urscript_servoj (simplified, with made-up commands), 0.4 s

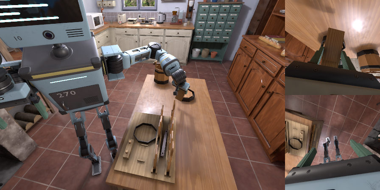R joints 127 27 -67 103 -70 115 -98, 417 -113 1185, 0 0 -100, 0 -100 0, 110. L joints 110 116 -99 115 58 -96 -64, 176 696 932, -30 47 -83, -89 -44 7, 55. Torso joints 435. Base. Camera 836 159 1510, -75 26 -61, 34 94 -2
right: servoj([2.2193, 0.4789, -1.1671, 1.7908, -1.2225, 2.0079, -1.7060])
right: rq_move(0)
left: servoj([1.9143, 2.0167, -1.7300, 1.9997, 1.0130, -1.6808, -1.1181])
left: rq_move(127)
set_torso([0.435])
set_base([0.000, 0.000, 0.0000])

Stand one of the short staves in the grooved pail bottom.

right: servoj([2.2203, 0.4781, -1.1668, 1.7900, -1.2224, 2.0084, -1.7060])
left: servoj([1.7558, 2.1092, -1.8816, 2.1951, 0.4856, -1.6129, -0.9707])
left: rq_move(149)
set_base([0.000, 0.000, -0.0002])
